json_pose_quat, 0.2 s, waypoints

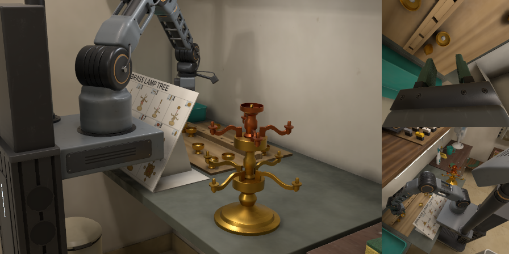R 490 268 136, 0 -1 -100, -52 -86 1, 43. Base. Camera -419 -1150 533, 53 80 -28, 84 -55 1
{"arm": {"position": [0.490, 0.268, 0.136], "rotation": [0.004, 0.963, -0.269, 0.000], "gripper": 0.043}, "base": [0.000, 0.000, 0.000]}

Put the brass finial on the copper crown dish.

{"arm": {"position": [0.505, 0.309, 0.097], "rotation": [0.000, 0.994, -0.113, 0.001]}}
